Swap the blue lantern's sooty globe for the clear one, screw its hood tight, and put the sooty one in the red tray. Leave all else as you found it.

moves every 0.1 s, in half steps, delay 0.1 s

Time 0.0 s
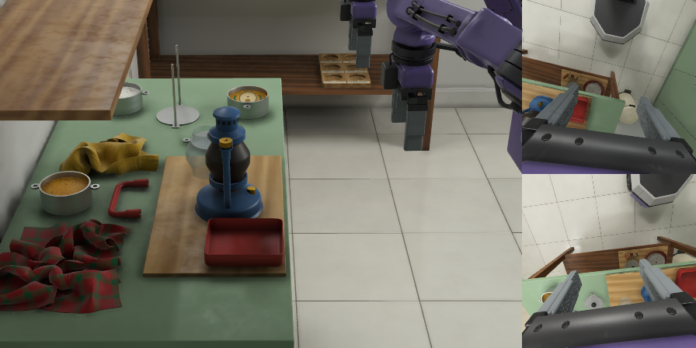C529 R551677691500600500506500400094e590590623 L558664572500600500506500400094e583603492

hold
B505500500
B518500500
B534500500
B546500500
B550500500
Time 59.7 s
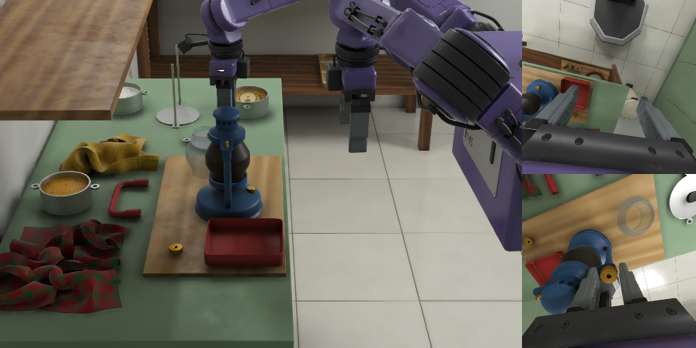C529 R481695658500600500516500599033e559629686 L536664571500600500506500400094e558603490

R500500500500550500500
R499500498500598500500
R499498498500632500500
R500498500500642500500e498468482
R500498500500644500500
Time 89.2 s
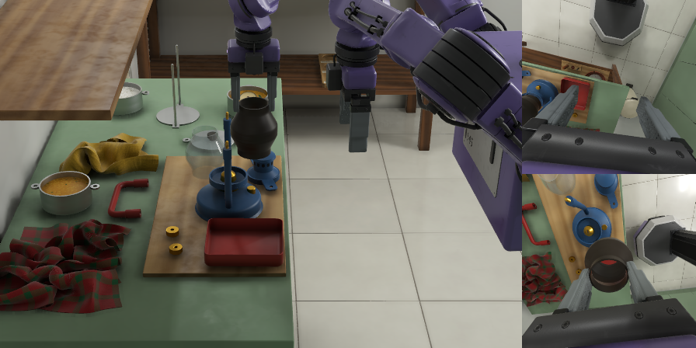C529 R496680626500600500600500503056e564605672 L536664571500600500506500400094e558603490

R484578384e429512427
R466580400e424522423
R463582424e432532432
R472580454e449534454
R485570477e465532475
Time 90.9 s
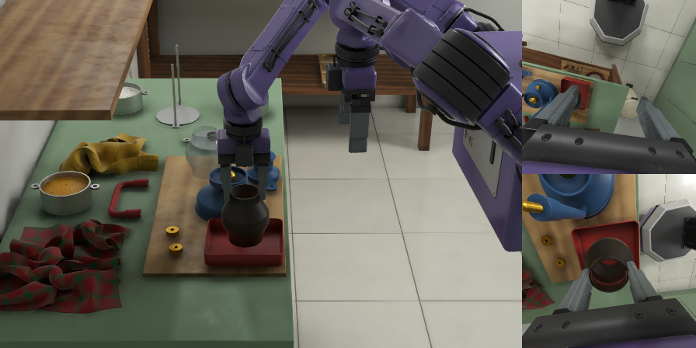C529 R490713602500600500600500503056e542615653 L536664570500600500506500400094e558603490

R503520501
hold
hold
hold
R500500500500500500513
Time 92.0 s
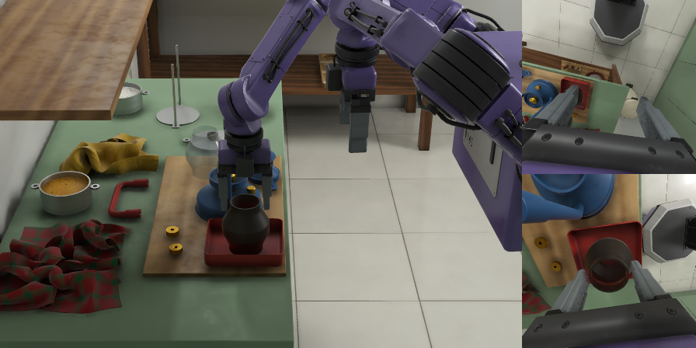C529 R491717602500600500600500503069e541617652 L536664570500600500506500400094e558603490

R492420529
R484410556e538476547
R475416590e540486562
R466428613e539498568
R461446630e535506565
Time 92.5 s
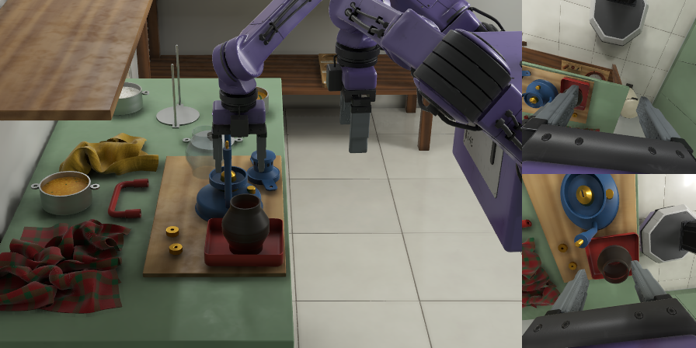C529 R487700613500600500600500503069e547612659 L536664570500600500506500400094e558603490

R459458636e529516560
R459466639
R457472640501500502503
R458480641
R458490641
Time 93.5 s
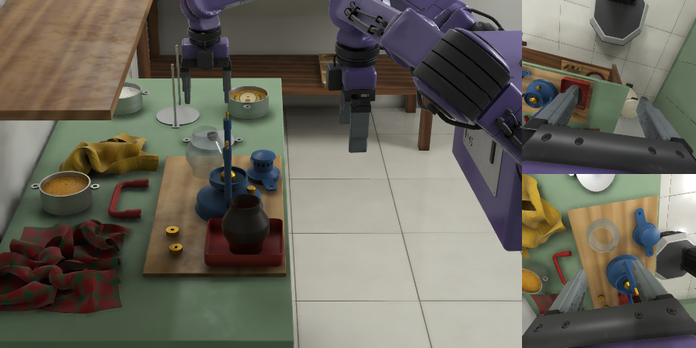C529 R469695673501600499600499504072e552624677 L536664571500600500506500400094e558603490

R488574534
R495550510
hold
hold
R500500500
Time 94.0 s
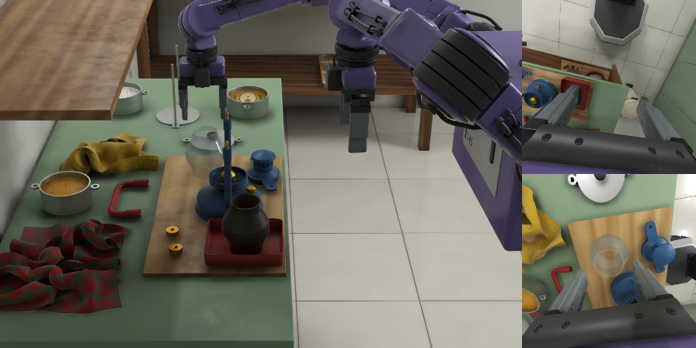C529 R467707680500600500600500504072e549631677 L536664570500600500506500400094e558603490

hold
R500504500
R499518498
R501536497
R501546497
R500546500
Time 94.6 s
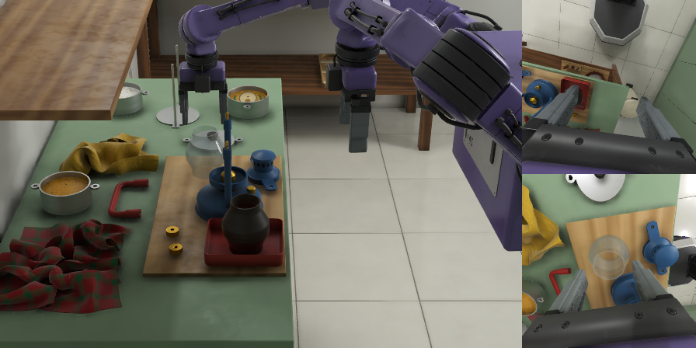C529 R467711680500600500600500504072e548632677 L536664570500600500506500400094e558603490

R500538500
R500530500
R500518500
R500508500
hold
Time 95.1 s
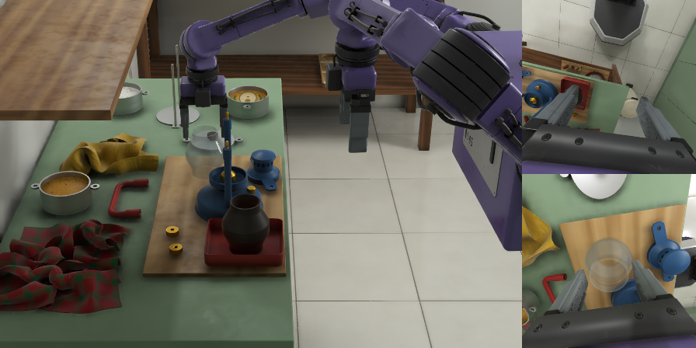C529 R467718680500600500600500504072e547635677 L536664571500600500506500400094e558603490

hold
R502500499500500500480
hold
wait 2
R500494500
R500484500500500500494
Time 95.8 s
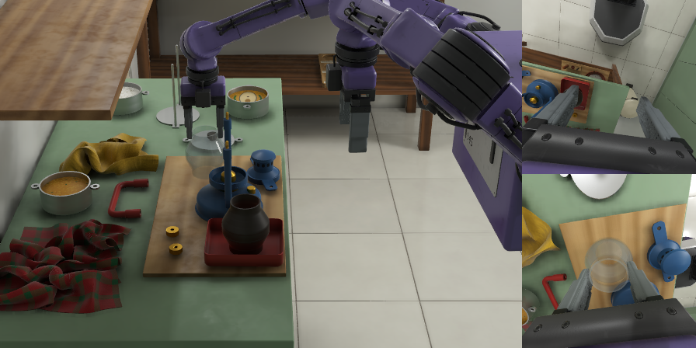C529 R468718680500600500600500504057e547635677 L536664571500600500506500400094e558603490

R499474498
R499468498
R500472500
R500482500
hold
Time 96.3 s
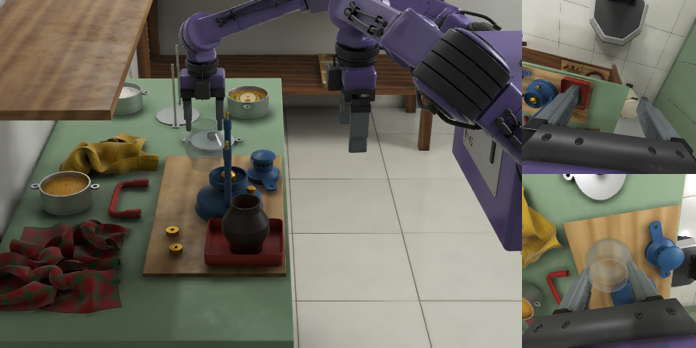C529 R467713679500600500600500504057e547633677 L536664570500600500506500400094e558603490

hold
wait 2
R497468492500500500505e503494501
R492440481
R480418454
R471416426
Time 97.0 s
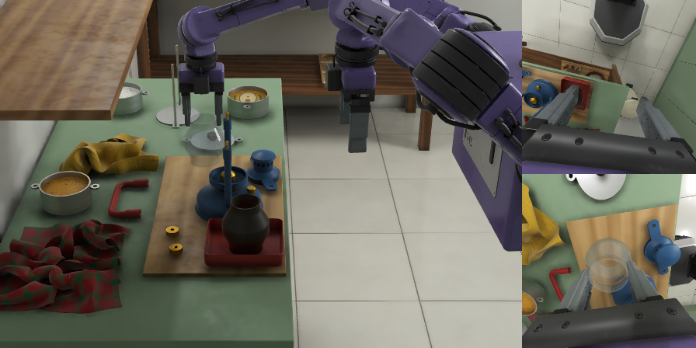C529 R467709678500600500600500503057e548632677 L536664571500600500506500400094e558603490

R477416398
R493414383
R523412380
R547412389e533436493
R571422411
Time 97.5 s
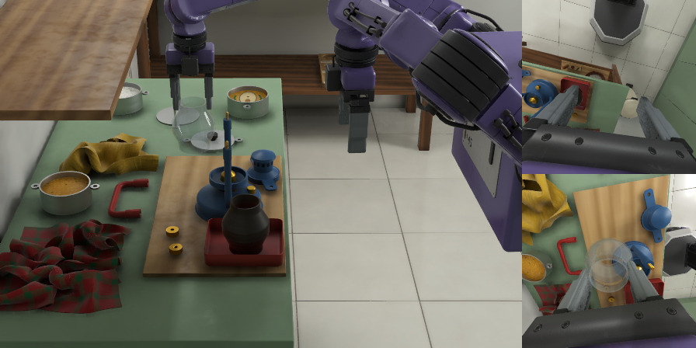C529 R464690657500600500600500503057e546622668 L536664570500600500506500400094e558603490

R580442432
R573484455
R558524472
R536558486
R520566494
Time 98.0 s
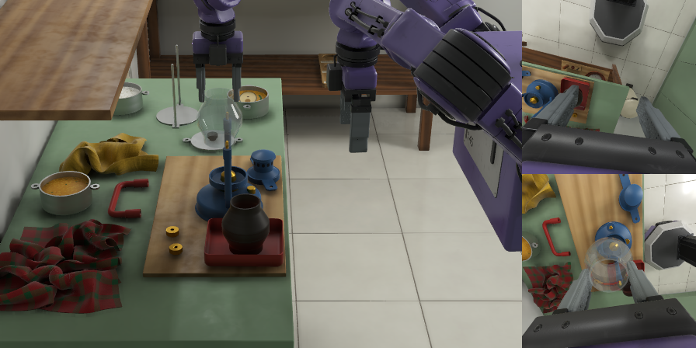C529 R479681642500600500600500503057e556612672 L536664570500600500506500400094e558603490

R508550497
hold
hold
hold
R502518499
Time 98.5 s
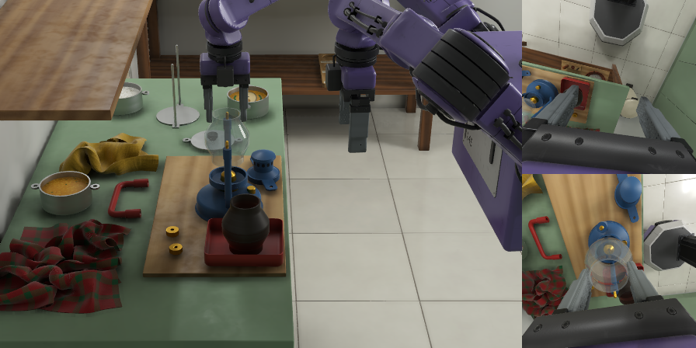C529 R481690641500600500600500503057e556614673 L536664571500600500506500400094e558603490

R500536500e493518507
R500544500
R500536500
R502526499
R502520499
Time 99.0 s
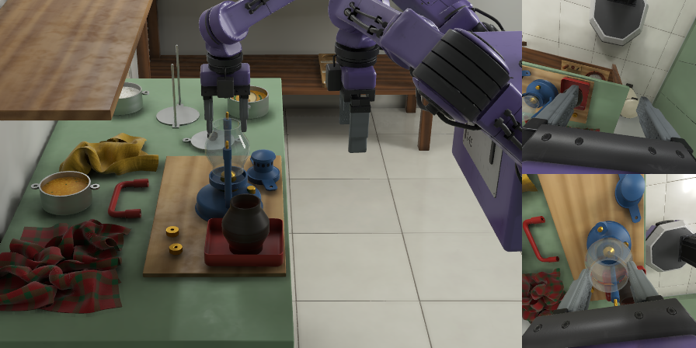C529 R481696641500600500600500504057e554616674 L536664571500600500506500400094e558603490

R502518499
R500518500
hold
hold
hold
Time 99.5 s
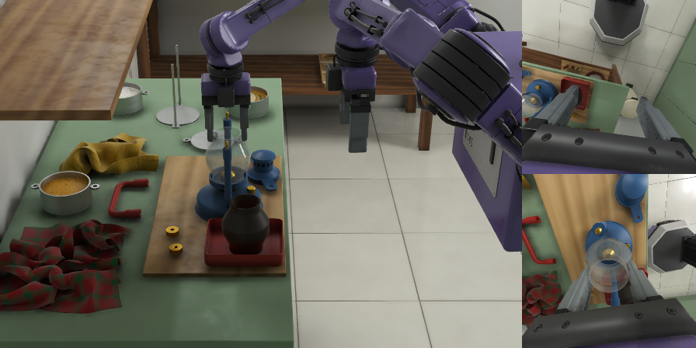C529 R481701641500600500600500504057e553618674 L536664571500600500506500400094e558603490

R502500499500500500513
hold
hold
hold
R501496502500502500500
R501476502500508500500
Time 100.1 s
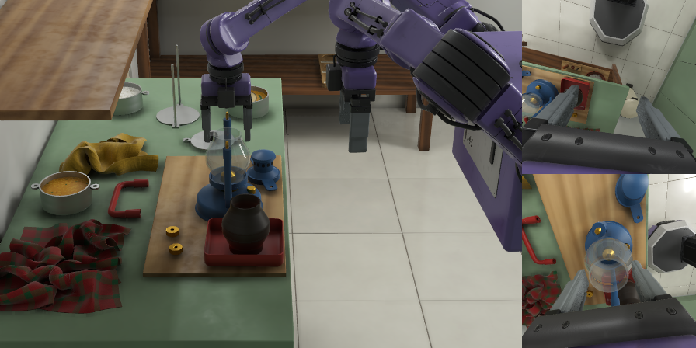C529 R481701641500600500600500504070e553618674 L536664571500600500506500400094e558603490

R503452505500520500500
R510434520501552502500
R522432538500584500500
R536444563500608500500e556458513
R544458579500618500504e562462519
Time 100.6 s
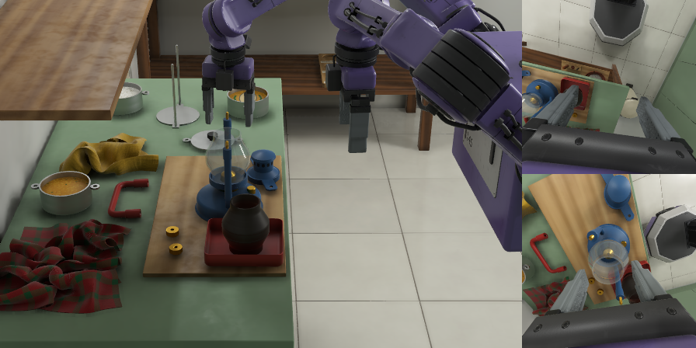C529 R483691644499600500597501476070e558612674 L536664570500600500506500400094e558603490

R549476587499622498500e565466520
R550492589499622498504e558468512
R547518584499624498500e547474506
R542544575502624499504e528478496
R535570561501624497500
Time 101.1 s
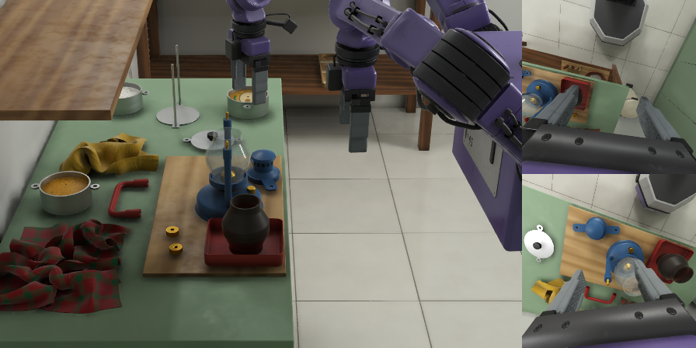C529 R493686663499600499539500408078e572604678 L536664571500600500506500400094e558603490

R526586547501622497504
R518598531500622500500
R511600521500622500500e450502463
R509602513500620500500e442512462
R505598508500616500500e437520462
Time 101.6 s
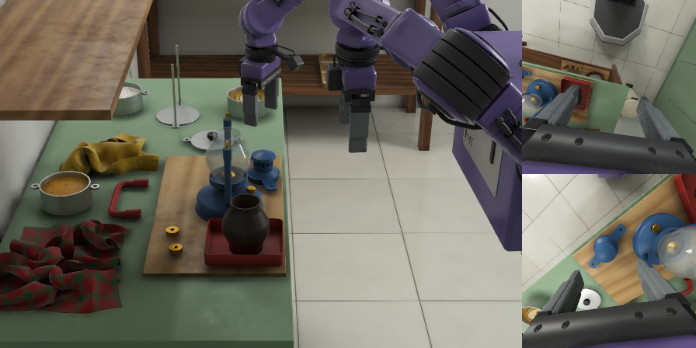C529 R499705673500600500447500415086e567602672 L536664571500600500506500400094e558603490

R503586505501602502500e441522464
R502568503501582502500
R500540500500550500500
R500518500500522500500
hold
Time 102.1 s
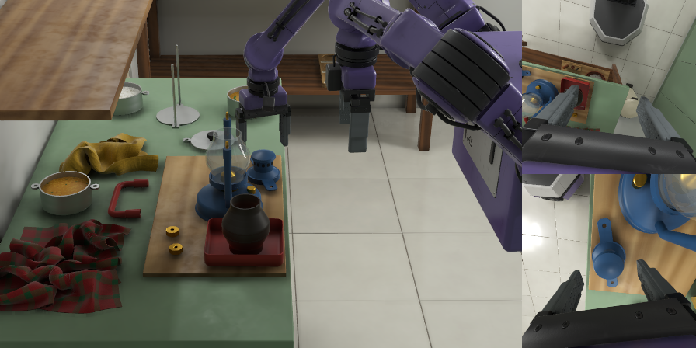C529 R500723674500600500404500473086e556606665 L536664571500600500506500400094e558603490

hold
R500526500500500500500
R500554500
R501574502
R500574500
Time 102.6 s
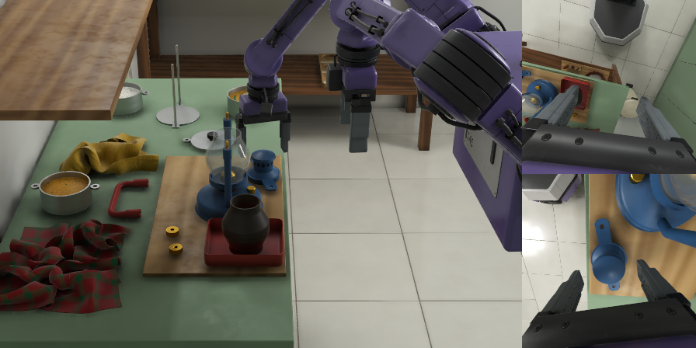C529 R500728674500600500403500475086e553609665 L536664570500600500506500400094e558603490

R500560500
R500544500
R502524499
hold
R500502500
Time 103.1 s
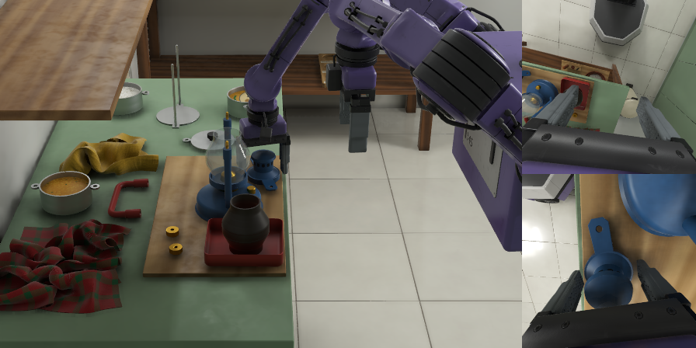C529 R500740674500600500403500475086e547617665 L536664571500600500506500400094e558603490

hold
R500500500500500500460
R500498500500500500460
R500498500500500500460
R500498500500500500490
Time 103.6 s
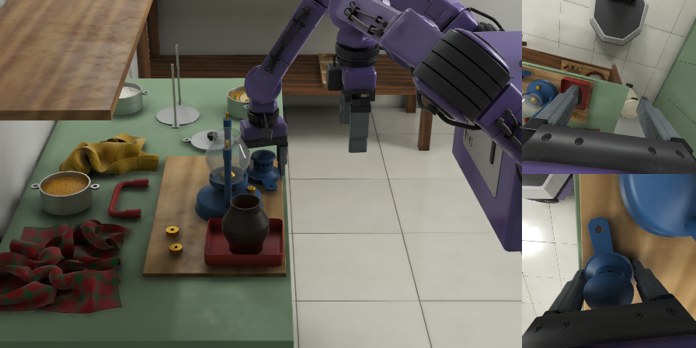C529 R500741674500600500403500475073e547617665 L536664571500600500506500400094e558603490

R500498500500500500490
R500490500500500500490
R500480500
R502470499
R502470499
R502478499
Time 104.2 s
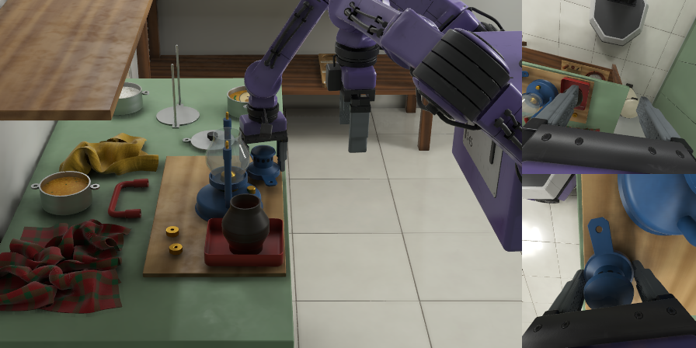C529 R500738675500600500403500475073e548615665 L536664571500600500506500400094e558603490

hold
R500496500
hold
hold
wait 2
R499472498500472500500e521486515
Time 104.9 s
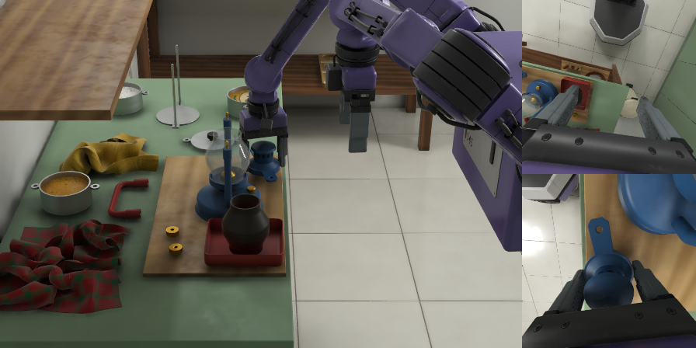C529 R500735674500600500403500475073e550613665 L536664571500600500506500400094e558603490

R499442498500438500500e542472528
R498406497500404500500e566460539
R500388496500384500500
R496378491500374500500
R494378487500368500500
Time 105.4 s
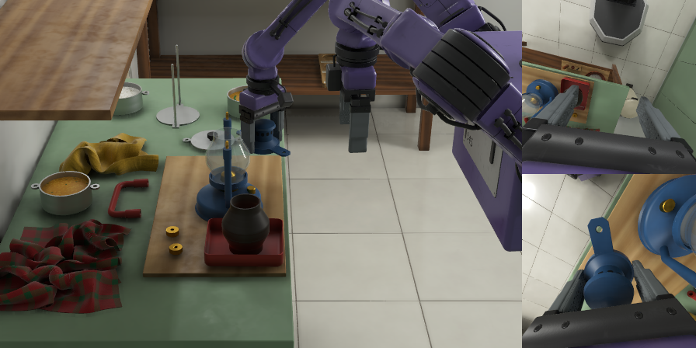C529 R499719674499600500434500425073e559607671 L536664571500600500506500400094e558603490

R490378480502368499500e566492543
R485382474502368499500e551504538
R478388459502368499500e530510528
R470400446500368500500e505512516
R459430426500372500500e475516502
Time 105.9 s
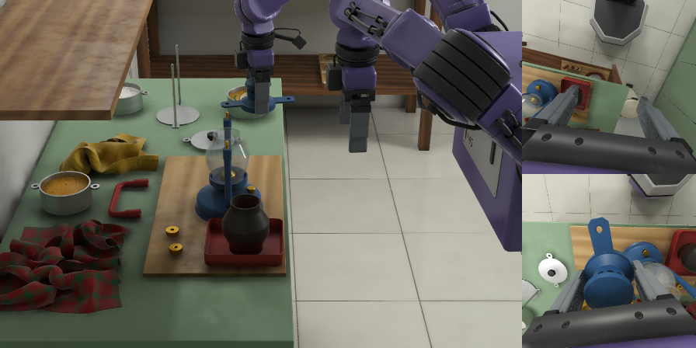C529 R496693668500600500530500405073e573605679 L536664571500600500506500400094e558603490

R452462412500374500500e450522489
R445496400500374500500e434528479
R444514398500374500500e428532473
R453528413500388500500e434534476
R466534434498410501500
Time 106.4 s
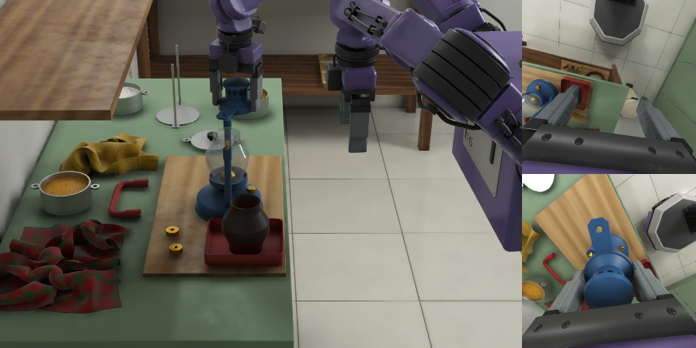C529 R485687648501600501596500473073e563610677 L536664570500600500506500400094e558603490

R481526463498446501500
hold
hold
hold
hold
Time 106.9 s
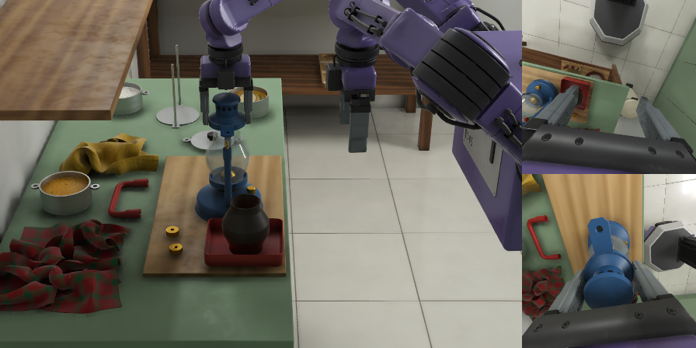C529 R481691641500600500600500505073e556614674 L536664571500600500506500400094e558603490

R502510499
R500518500
R500524500
R500522500
R502520499
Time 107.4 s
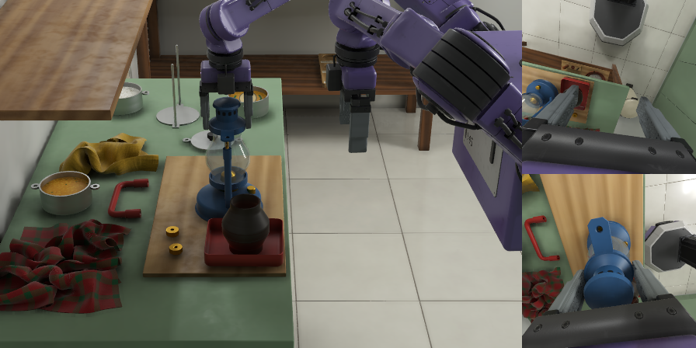C529 R481694641500600500600500504073e555615674 L536664571500600500506500400094e558603490

R502518499
R500518500
R500516500
R500512500
hold
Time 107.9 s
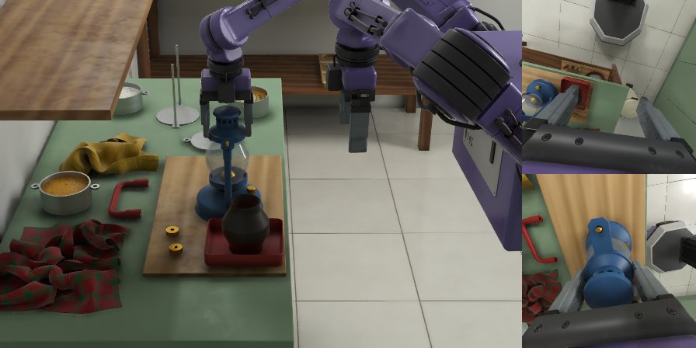C529 R481699641500600500600500504073e554616674 L536664571500600500506500400094e558603490

hold
R500500500500500500512
hold
R500500500
hold
R502494499
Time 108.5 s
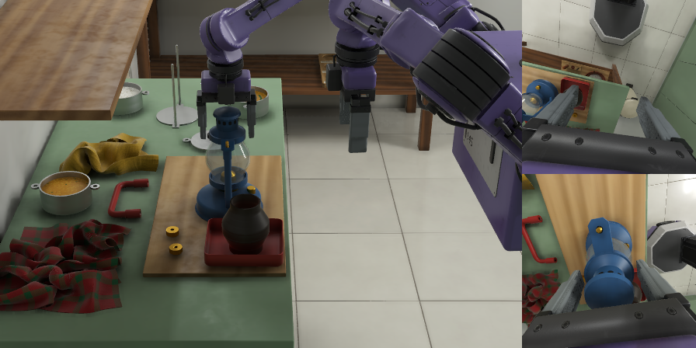C529 R481699641500600500600500504085e554617674 L536664571500600500506500400094e558603490

R500472500
R500444500500504500500
R498416497500522500500
R496406493500544500500e516462480
R485422484500558500500
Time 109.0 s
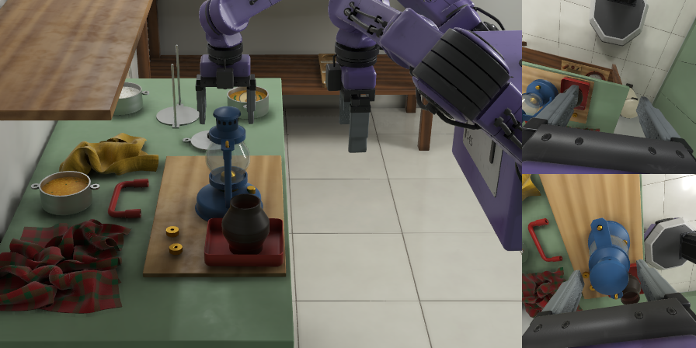C529 R481689641500600500600500497085e556613673 L536664571500600500506500400094e558603490

R473456472500564500500
R456510457500580500500
R441558445500598500500
R435598440500616500500
R435618440500626500483e425548406
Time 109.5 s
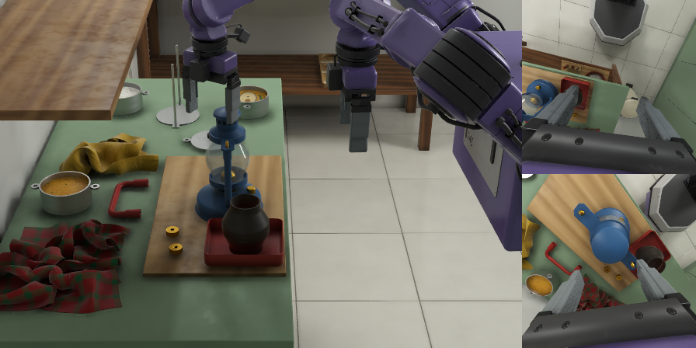C529 R473687633500600500580500440085e551608661 L536664571500600500506500400094e558603490

R439630442500634500500e429564405
R441632443499636503465e431580409
R442634444499634503500
R445630448499630503489
R456614457499610503500
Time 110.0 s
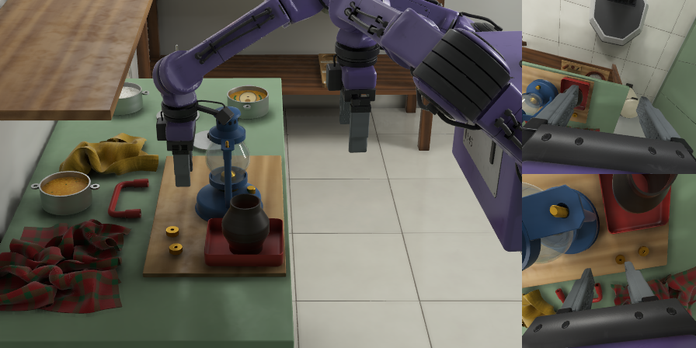C529 R459715620501600500490500401039e535623639 L536664571500600500506500400094e558603490

R468592469499586503500
R482556483499552503500
hold
hold
hold
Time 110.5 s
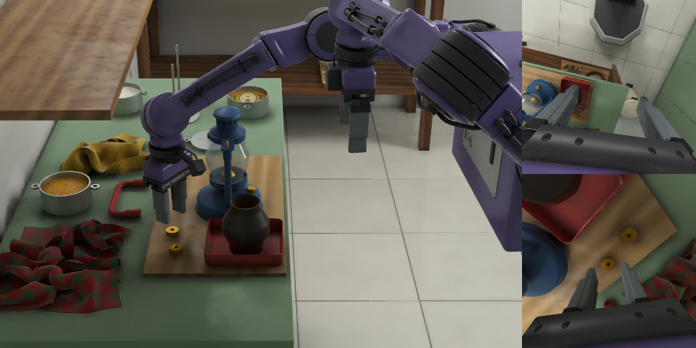C529 R454730615500600500443500418039e529641629 L536664571500600500506500400094e558603490

hold
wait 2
R501500502
R499500503
hold
hold
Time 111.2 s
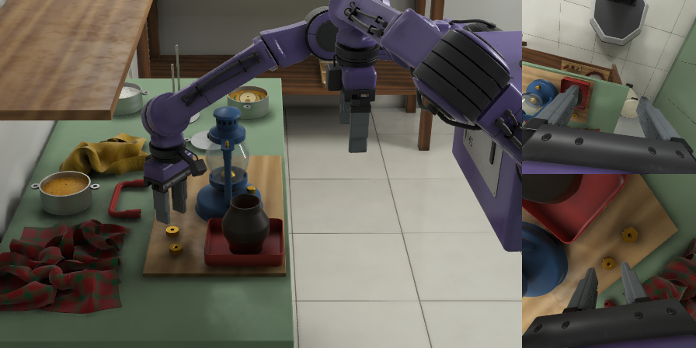C529 R454730615499600500443499418039e529640629 L536664570500600500506500400094e558603490

hold
R500526500
R500552500502500499500
R500562500
R500550500
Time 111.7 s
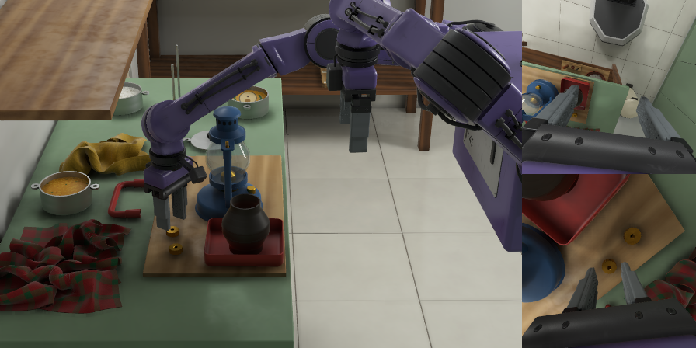C529 R454736615500600500443500418039e529644629 L536664570500600500506500400094e558603490

R500530500
hold
hold
hold
R500500500500500500461
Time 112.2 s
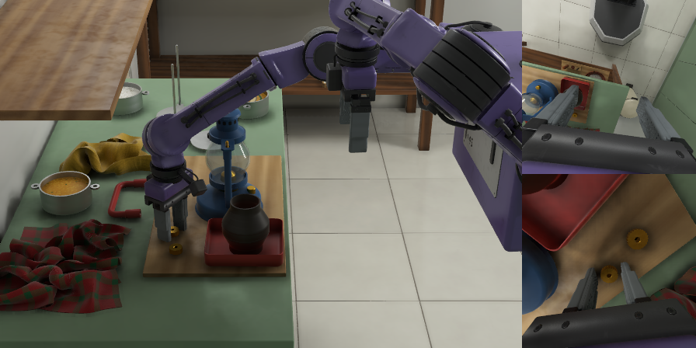C529 R454741615500600500443500418039e528650628 L536664570500600500506500400094e558603490

hold
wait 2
R500498500
R500490500
R500480500
R500472500
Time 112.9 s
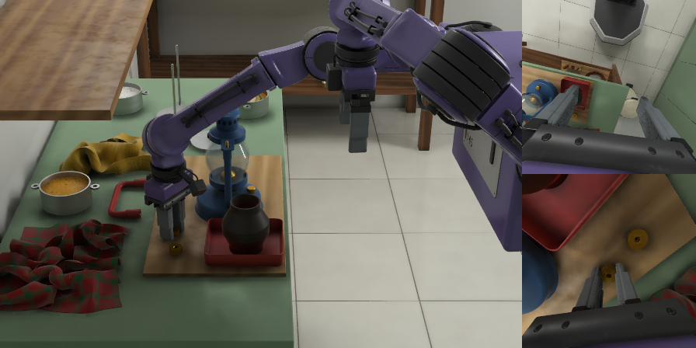C529 R454741615500600500443500418023e528649628 L536664570500600500506500400094e558603490

R502472499
R502480499
hold
R500498500
hold
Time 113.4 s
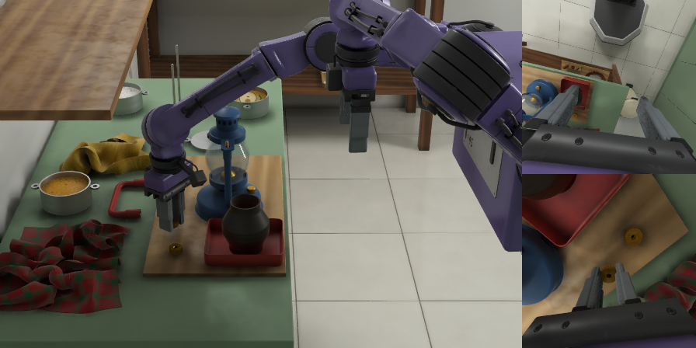C529 R454736615500600500443500418023e529645628 L536664570500600500506500400094e558603490

hold
R503468498500472500500
R509434499500442500500
R526394495500406500500
R549380492500386500500e532380546
